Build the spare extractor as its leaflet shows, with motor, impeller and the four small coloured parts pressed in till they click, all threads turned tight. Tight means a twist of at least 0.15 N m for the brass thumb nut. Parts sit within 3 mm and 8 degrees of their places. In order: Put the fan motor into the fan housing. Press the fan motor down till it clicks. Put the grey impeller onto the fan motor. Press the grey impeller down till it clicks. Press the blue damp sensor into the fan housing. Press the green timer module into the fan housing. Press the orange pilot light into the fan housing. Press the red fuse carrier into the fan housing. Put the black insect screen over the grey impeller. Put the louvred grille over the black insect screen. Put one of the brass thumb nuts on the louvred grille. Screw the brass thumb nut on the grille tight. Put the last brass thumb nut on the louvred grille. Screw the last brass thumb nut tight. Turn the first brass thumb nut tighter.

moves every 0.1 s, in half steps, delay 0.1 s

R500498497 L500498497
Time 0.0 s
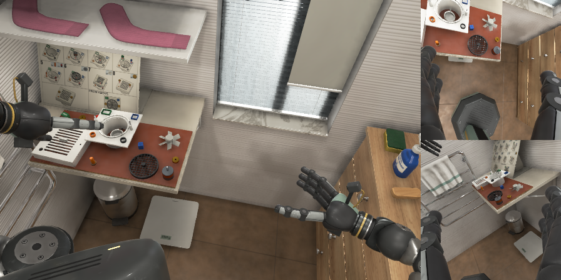C551 R558670350419512557558528577126t500425645i523574647m500574647r477574647e598692245 L424639374538576553593468480126t500576645i523426647m500426647r477426647e348617287

Li500498499r500498499
Li500490495r500490495
Li500486493r500486493
Li500480489r500480489
Li500485491r500485491
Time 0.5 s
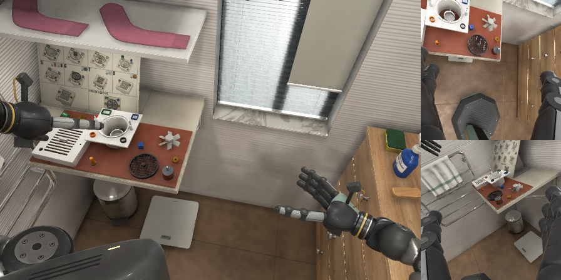C551 R558670350419512557558528577126t500425645i523574647m500574647r477574647e598692244 L424639374538576553593468480126t500576645i523416642m500426647r477416642e348617287

Li500487491r500487491
Li500490492r500490492
hold
hold
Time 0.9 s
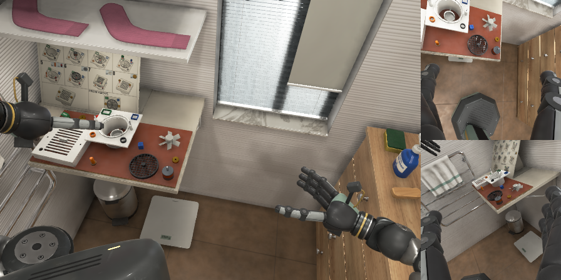C551 R558670350419512557558528577126t500425645i523574647m500574647r477574647e598692244 L424639374538576553593468480126t500576645i523399631m500426647r477399631e348617287

R512492496503506500500t500503500i500496500m500496500r500496500 Lt500496500i500499499m500504500r500499499
R534482491506516498500t500505500i500495500m500495500r500495500 L497496497t500493500m500508500e496506514
R551474487510526497500 L499496496t500490500m500510500e495508517
R556470486513532494500t500504500i500496500m500496500r500496500 Lt500489500m500510500
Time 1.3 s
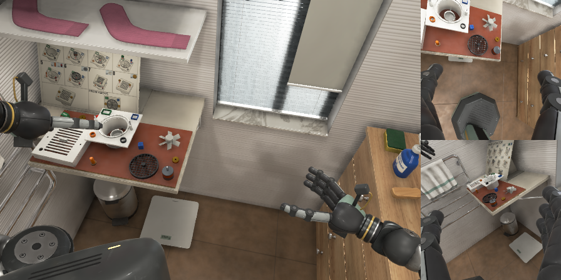C551 R563667349424511563564525573123t500428645i523569647m500569647r477569647e598692242 L424638374538576553593468480121t500571645i523398629m500432647r477398629e347617288

R556470486513534494500t500503500i500496500m500496500r500496500 L500498497t500490500m500510500
R551472487513534494500t500503500i500496500m500496500r500496500 Lt500492500m500511500
R545476489513534494500t500503500i500496500m500496500r500496500 Lt500494500m500511500
R544476490513536494500t500503500i500496500m500496500r500496500 Lt500494500m500511500
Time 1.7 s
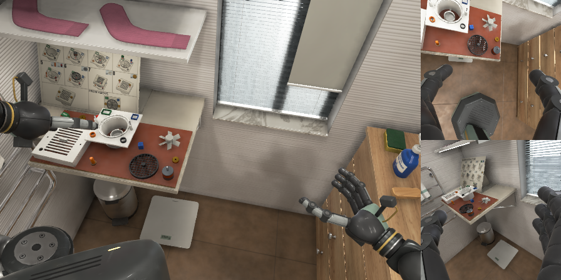C551 R575661347443507582581515556114t500432645i523564647m500564647r477564647e597696231 L424638373538576553593468480098t500560646i523398629m500444647r477398629e347618289

R542476489512536496500t500503500i500496500m500496500r500496500 Lt500494499m500511500
R542478489511536494500t500503499i500496499m500496499r500496499 Lt500493499m500511500
R541478490509536492500t500503499i500496499m500496499r500496499 Lt500492499m500511500
R541478490509536492500t500503500i500496500m500496500r500496500 Lt500492500m500512500
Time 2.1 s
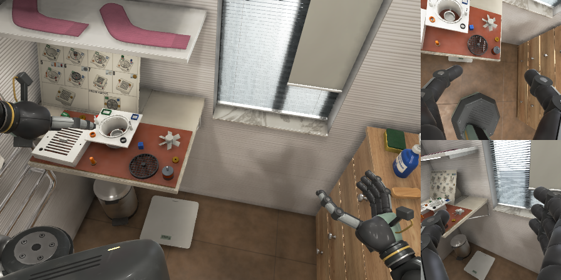C551 R585656345467502594594507533106t500436645i523559647m500559647r477559647e593700222 L424638374538576553593468480078t500553645i523398629m500457647r477398629e347618289

R542476492509536492500t500504500i500495500m500495500r500495500 Lt500491500m500512500
R542476492509536492500t500504500i500494500m500494500r500494500 Lt500491500m500512500
R544476490509536492500t500505500 Lt500491500m500512500
R544476490507536492500t500504500i500495500m500495500r500495500 Lt500491500m500511500
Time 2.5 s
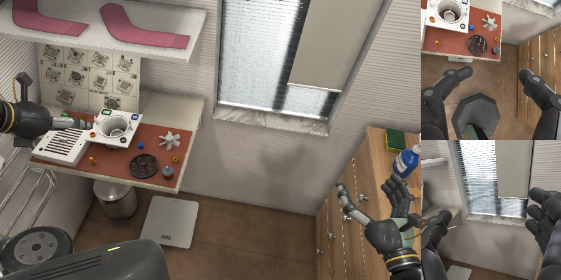C551 R595651344493497600600499507096t500440645i523553646m500553646r477553646e589704219 L424638374538576553593468480056t500544645i523398629m500471647r477398629e347617289

R548472492507536492500t500504500i500494500m500494500r500494500 Lt500490500m500506500
R552470491507536492500t500504500 Lt500489500m500504500
R551472490504534492500t500505500i500495500m500495500r500495500 Lt500488500
R548474490503528495500t500505500i500495500m500495500r500495500 Lt500488500
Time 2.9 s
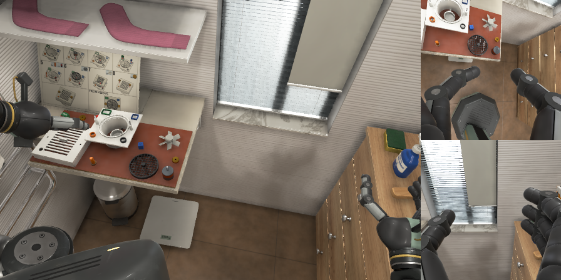C551 R607645342520493598598493480086t500444645i523548646m500548646r477548646e587706220 L424638374538576553593468480037t500534645i523398629m500479647r477398629e347617289

R535480492502518496500t500505500i500495500m500495500r500495500 Lt500497499m500506498
Rt500505500i500495500m500495500r500495500 Lt500490497i500504504m500518493r500504504
Rt500506500i500495500m500495500r500495500 Lt500497500i500499500m500499500r500499500
Rt500506500i500495500m500495500r500495500 Lt500496501m500495502
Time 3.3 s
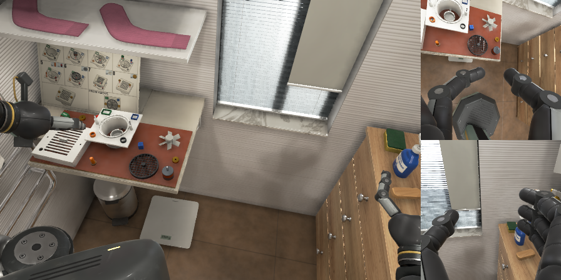C551 R613642341530491595595491469076t500449645i523542646m500542646r477542646e587706223 L424638374538576553593468480018t500525644i523399630m500489644r477399630e347617289

Rt500505500i500495500m500495500r500495500 Lt500499500i500499499m500496502r500499499
Rt500505500i500495500m500495500r500495500 Lt500498500i500499499m500495501r500499499
Rt500504500i500495500m500495500r500495500 Lt500499500
R499496496t500505500i500495500m500495500r500495500 L499498496
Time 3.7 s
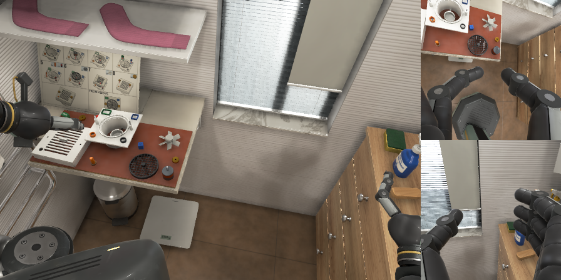C551 R613642341530491595595491469065t500454645i523537646m500537646r477537646e587706223 L424638374538576553593468480022t500522644i523399631m500482646r477399631e347617289

Rt500505500i500495500m500495500r500495500
Rt500505500i500495500m500495500r500495500
Rt500505500i500495500m500495500r500495500
Rt500505500i500495500m500495500r500495500
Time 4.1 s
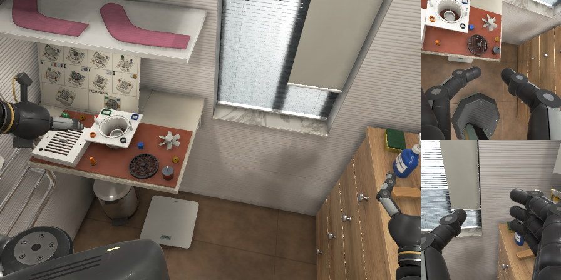C551 R613642341530491595595491469054t500459645i523531646m500531646r477531646e587706222 L424638373538576553593468480025t500522645i523399630m500480646r477399630e347618289

Rt500505500i500495500m500495500r500495500
Rt500505500i500495500m500495500r500495500
Rt500505500i500495500m500495500r500495500
Rt500505500i500495500m500495500r500495500
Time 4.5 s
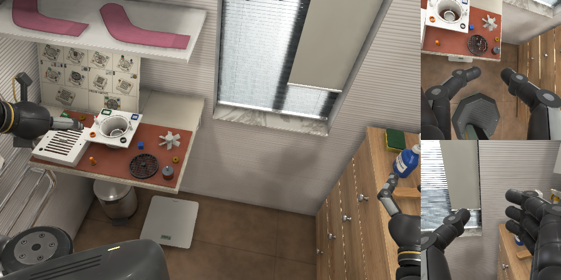C551 R613642341530491595595491469044t500464645i523526646m500526646r477526646e587706222 L424638373538576553593468480025t500522645i523399630m500480646r477399630e347618289

Rt500505500i500495500m500495500r500495500
Rt500506500i500495500m500495500r500495500
Rt500506500i500495500m500495500r500495500
Rt500506500i500495500m500495500r500495500
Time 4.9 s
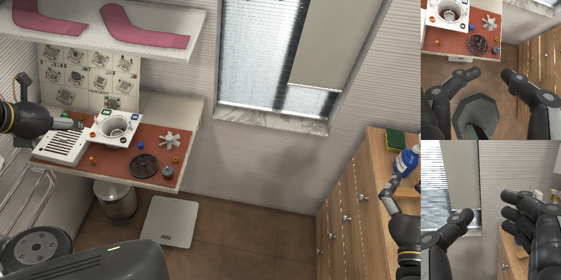C551 R613642341530491595595491469033t500470645i523520646m500520646r477520646e587706222 L424638373538576553593468480025t500522645i523399630m500480646r477399630e347618289

Rt500506500i500495500m500495500r500495500
Rt500506500i500495500m500495500r500495500
Rt500506500i500495500m500495500r500495500
Rt500506500i500495500m500495500r500495500
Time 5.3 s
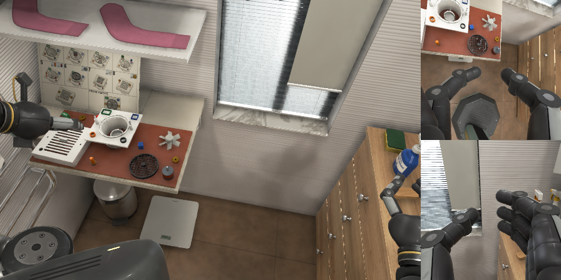C551 R613642341530491595595491469019t500477645i523514647m500514647r477514647e587706222 L424638373538576553593468480025t500522645i523399630m500480646r477399630e347618289

Rt500506500i500495500m500495500r500495500
Rt500506500i500495500m500495500r500495500
Rt500506500i500495500m500495500r500495500
Rt500506500i500495500m500495500r500495500
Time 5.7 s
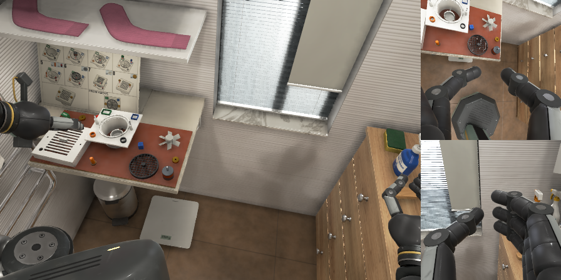C551 R613642341530491595595491469009t500482645i523509647m500509647r477509647e587706222 L424638373538576553593468480025t500522645i523399630m500480646r477399630e347618289

Rt500506500i500496500m500496500r500496500
Rt500506500i500497500m500497500r500497500
Rt500506500 L504500499498498494500
Rt500506500 L511500501493494485500
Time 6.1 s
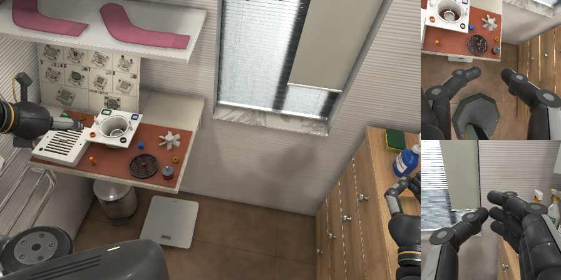C551 R613642341530491595595491469000t500489645i523505647m500505647r477505647e587706222 L424638373538576553592468480025t500522645i523399630m500480646r477399630e347618289

Rt500505498i500497499m500497499r500497499 L519502505487490477500
Rt500512494i500494497m500492497r500494497 L528502509481486469500
R499498498t500505497i500498499m500496498r500498499 L539504510475484463500
Rt500503499 L546504509470482460500
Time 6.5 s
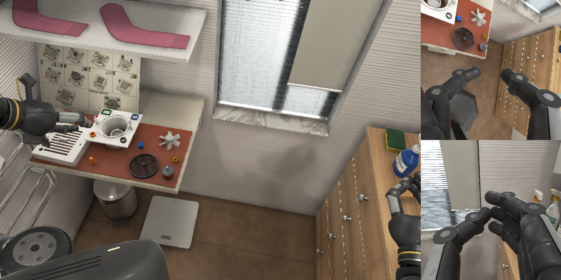C551 R613642341530491595595491469000t500493645i523501645m500506647r477501645e587706222 L430639375548574548585448493025t500522645i523399630m500480646r477399630e346621294

Rt500502499i500502501r500502501 L550500508466482458500
Rt500502499m500496499 L552498507463484460500
Rm500497499 L555498504463484463500
L557498500461484467500
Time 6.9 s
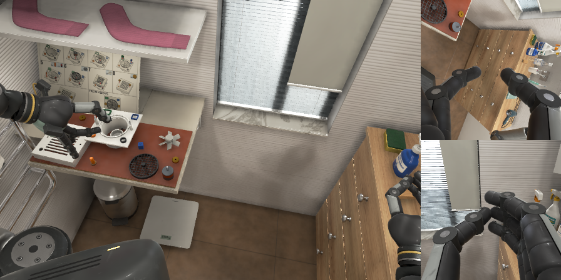C551 R613642341530491595595491469000t500492645i523502646m500506647r477502646e587706223 L442639377564568535566428521025t500522645i523399630m500480646r477399630e345626305

L558494499459486471500
L560492498459488474500
L562494494457488475500
L562492491455488480500
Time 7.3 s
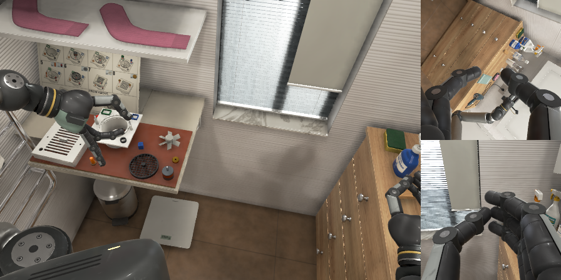C551 R613642341530491595595491469000t500492645i523502646m500506647r477502646e587706223 L455638376574563522547428550025t500522645i523399630m500480646r477399630e347629318

L562492488455490482500
L563492485456490487500
L563490483456490490500
L563490480455490492500
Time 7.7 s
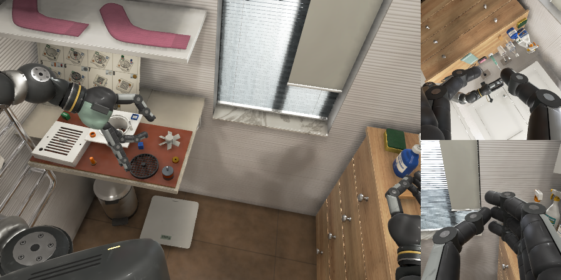C551 R613642341530491595595491469000t500492645i523502646m500506647r477502646e587706222 L469637374580560507534446577025t500522645i523399630m500480646r477399630e352632334

L562490475455490495500
L563488473456490500500
L561490471457490504500e593534605
L563492470457490507500e587510579
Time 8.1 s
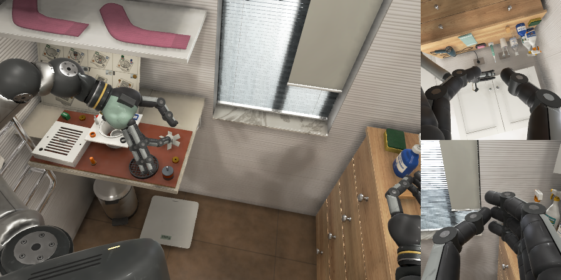C551 R613642341530491595595491469000t500492645i523502646m500506647r477502646e587706222 L483635368581558493527474593025t500522645i523399630m500480646r477399630e366640356

L560492467459490510500e569488557
L558492461460488511500e563480547
L555494460462488513500e561476538
L554496462463488515500e561470531
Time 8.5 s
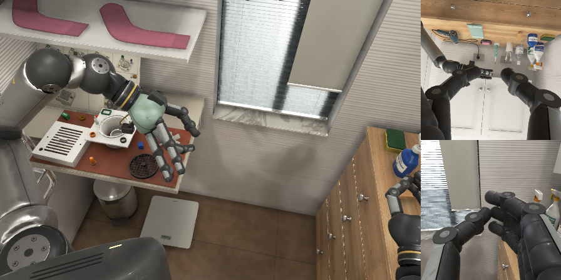C551 R613642341530491595595491469000t500492645i523502646m500506647r477502646e587706222 L496634361577561481519506598025t500522645i523399630m500480646r477399630e382639370

L554498462464484519500e560460526
L553500460466482522500e554458523
L550500457469482522500e555454517
L547502457469482522500e553452511
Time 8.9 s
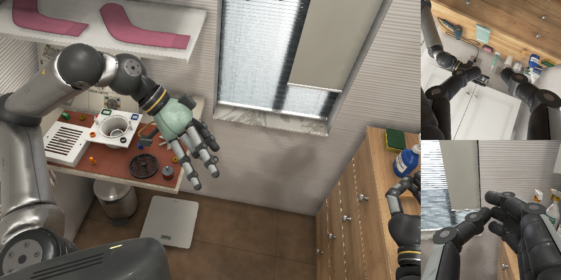C551 R613642341530491595595491469000t500492645i523502646m500506647r477502646e587706222 L508634352570566473504534594025t500522645i523399630m500480646r477399630e395631376

L544506456472478525500e553450509
L543508458474476526500e558454508
L540510457477476526500e559454504
L539512459479474528500e558452499
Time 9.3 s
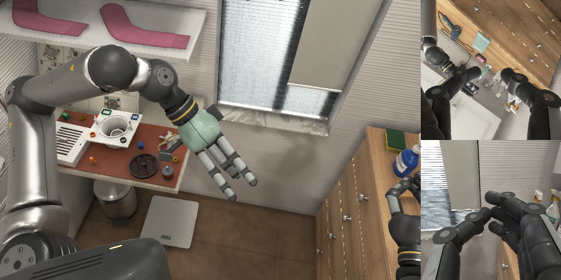C551 R613642341530491595595491469000t500492645i523502646m500506647r477502646e587706222 L517636343561573469481551584025t500522645i523399630m500480646r477399630e407620377

L535514461480470529500e559450494
L534518462483468529500e559450491
L531520465487466528500e559458491
L528520467489466527500e559454484
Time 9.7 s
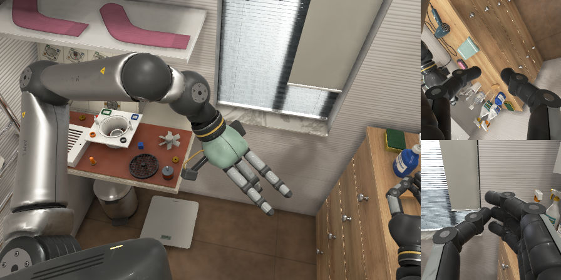C551 R613642341530491595595491469000t500492645i523502646m500506647r477502646e587706222 L525640335550582471451554568025t500522645i523399630m500480646r477399630e420609376

L526522471490464526500e555454479
L526522474494460525500e554450472
Rt500502498 L522526477497458525500e555452469
L519526479499458524500e551452464
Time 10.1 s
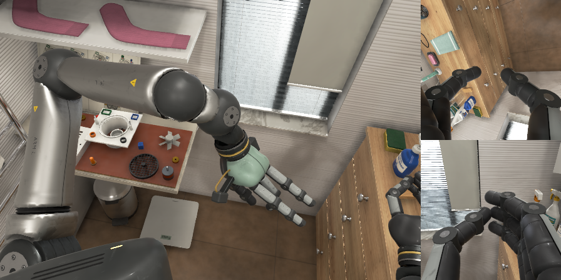C551 R613642341530491595595491469000t500492645i523502646m500506647r477502646e587706222 L531645329539590479423544547025t500522645i523399630m500480646r477399630e433598371

Rt500502499 L517526486499454521500e550456463
L515526490501452520500e549456458
L512524493504456517500e545464461
L509520495506460513500e541470465
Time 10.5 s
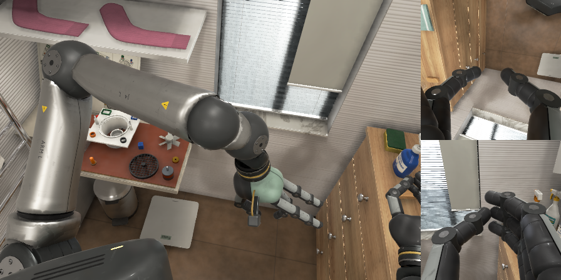C551 R613642341530491595595491469000t500491645i523502646m500506647r477502646e587706222 L535652327528596491406529517025t500522645i523399630m500480646r477399630e444588362

L506516501505468509500e528472465
L504510502505476506500e519478472
L500504500504486502500
hold
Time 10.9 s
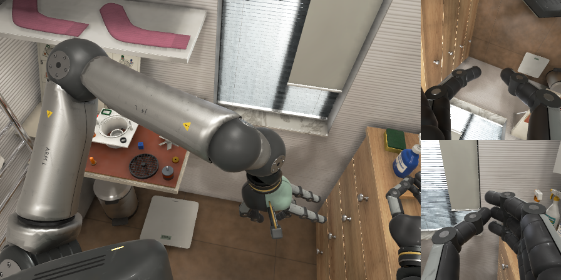C551 R613642341530491595595491469000t500491645i523502646m500506647r477502646e587706222 L537655327522597501403522496025t500522645i523399630m500480646r477399630e450582355

L494500499500500500500
hold
hold
Rt500503499m500496499
hold
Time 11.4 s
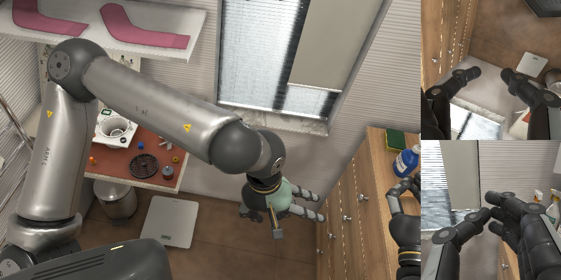C551 R613642341530491595595491469000t500491645i523502646m500506647r477502646e587706222 L537655327522597501403522495025t500522645i523399630m500480646r477399630e451582354

hold
L496498501
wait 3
B502501504
B508505515
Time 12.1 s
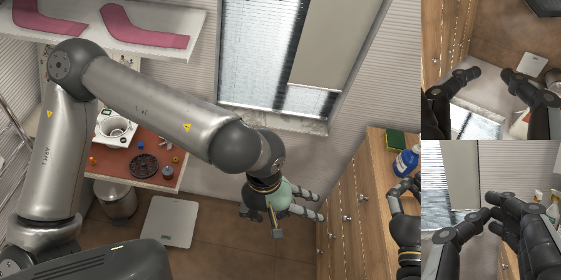C551 R613642341530491595595491469000t500491645i523502646m500506648r477502646e587706222 L537655327522597501403522495025t500522645i523399630m500480646r477399630e450582354

B515509529
Rm500497498 B522513541
B528517551
B532521561
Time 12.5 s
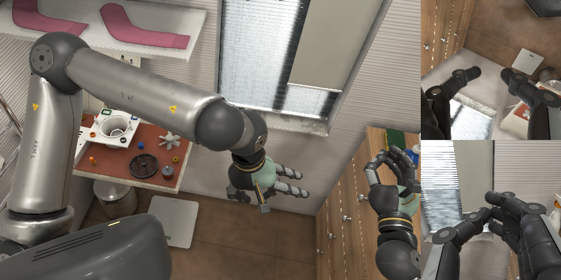C551 R604642363520491598597491479000t500491645i523502646m500506647r477502646e589706239 L529655342522598504404522486025t500522645i523399630m500480646r477399630e442582360

Rm500497499 B535523568
B537525571
B538526575
B536525573
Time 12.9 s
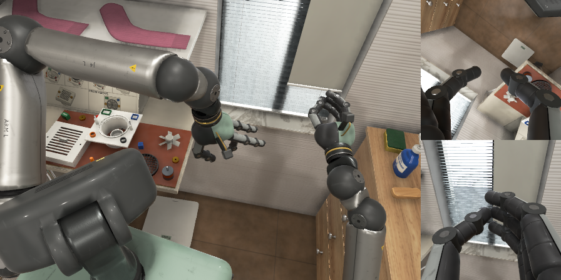C551 R577642408499491600600491500000t500492645i523502646m500506647r477502646e589706282 L508655372521597508409522466025t500522645i523399630m500480646r477399630e420582370

B535523568
B532521562
B529518555
B523514544
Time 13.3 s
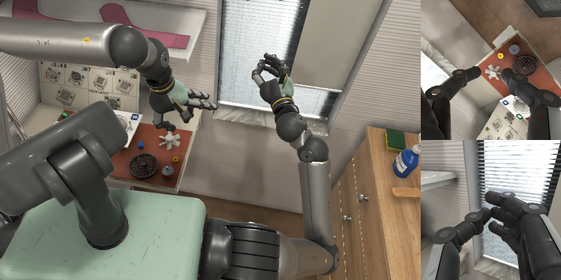C551 R538642448478491597597491522000t500492645i523502646m500506647r477502646e576706332 L479655397519597512418522447025t500522645i523399630m500480646r477399630e391582377

Rm500496499 B516510531
B509506518
hold
R505496493501500502500
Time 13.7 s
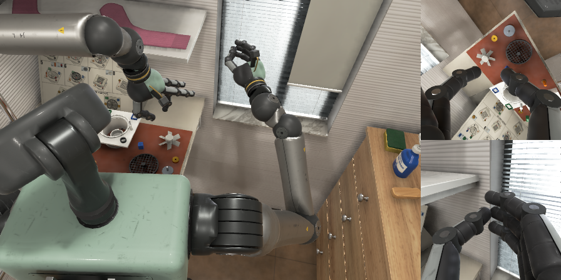C551 R525642458471491595596491528000t500492645i523502646m500506648r477502646e571706344 L469655403518597513422522441025t500522645i523399630m500480646r477399630e383582377

R503498497
hold
hold
Rm500497498
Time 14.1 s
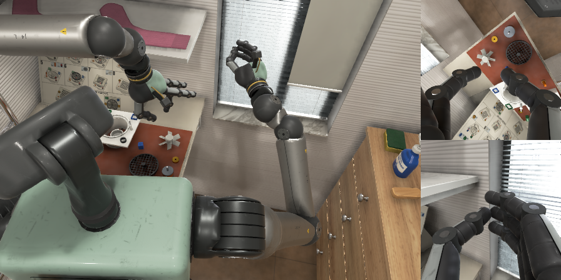C551 R526642457472491595596492528000t500492645i523502646m500506648r477502646e570706344 L470655403518598513422522442025t500522645i523399630m500480646r477399630e384582377

hold
hold
R499498496m500497499
hold
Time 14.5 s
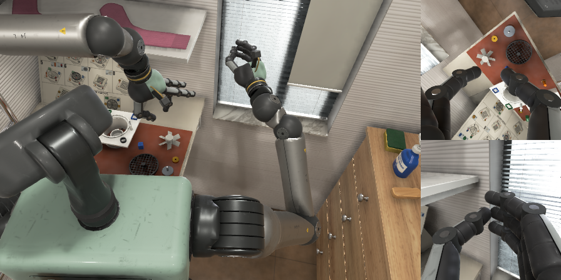C551 R526642457472491595596492528000t500492645i523502646m500506647r477502646e570706344 L470655403518597513422522442025t500522645i523399630m500480646r477399630e384582377

L496500498
R496508498e500510503 L496508498e501512502
R497520497e500524503 L497522497e501524502
R497534497e498536501 L499534498e501536502
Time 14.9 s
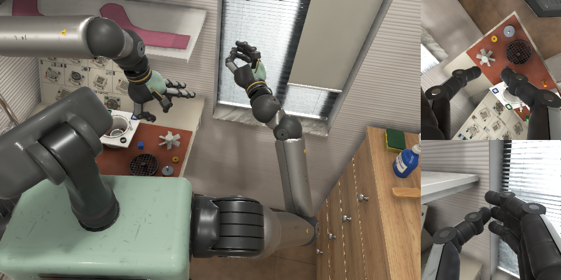C551 R526644457472491595596492528000t500492645i523502646m500506647r477502646e570707344 L470657403518597513422522442025t500522645i523399630m500480646r477399630e383582377

R499542498e496544498 L499544498e501542504
R499550498m500496499e493548495 L497550497e501548507
R497544497e496546498 L497544497e501544504
R497538497e498542501 L497540497e501542502
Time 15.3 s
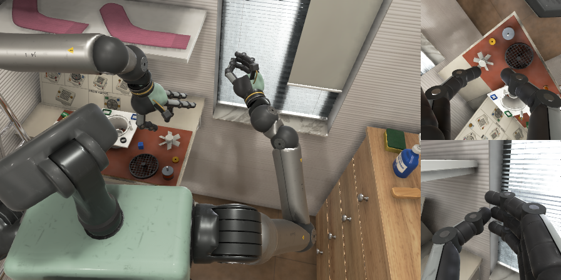C551 R526654457472491595596492528000t500492645i523502646m500506647r477502646e570716343 L470667403518598513422522442025t500522645i523399630m500480646r477399630e384591378

R497534497e500538503 L497536497e501540502
R497538497e498540501 L497540497e501542502
R499538498e498542501 L499540498e501542502
R499538498e500540503 L499538498e501542502
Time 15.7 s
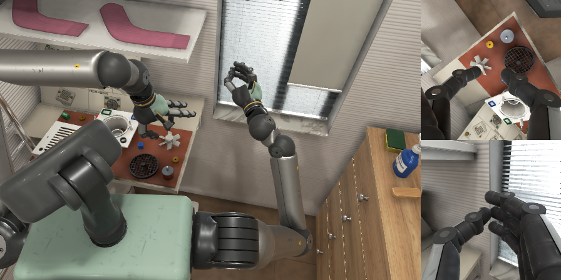C551 R526663457472491595596492528000t500492645i523502646m500506648r477502646e570725343 L470676403518597513422522442025t500522645i523399630m500480646r477399630e384600378

R497538497e500542503 L497538497e500542500
R497538497e500542503 L497540497e500542500
R497538497e500542503 L496540498e501542502
R497538500e500540503 L497538500e501542502
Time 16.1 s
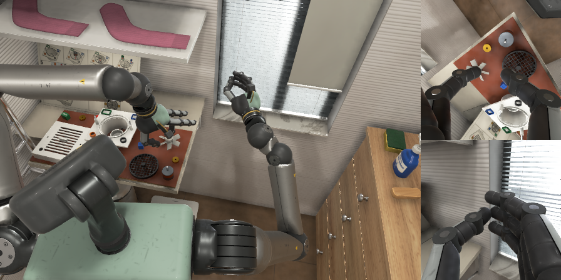C551 R526672457472491595596492528000t500492645i523502646m500506648r477502646e570735343 L470685403518597513422522442025t500522645i523399630m500480646r477399630e384609378

R497534500e499538506 L499534498e502540499
R497524497e503532510 L497526497e502536496
R497512497e503518507 L497512497e500522497
Le502506499
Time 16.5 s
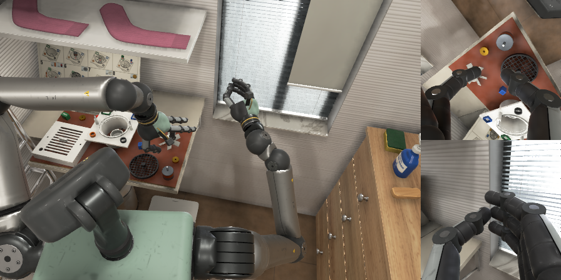C551 R526679457472491595596492528000t500492645i523502646m500506648r477502646e570743344 L470692403518598513422522442025t500522645i523399630m500480646r477399630e384618377

hold
hold
hold
L499504498r500499499
L500518497t500497500m500503500
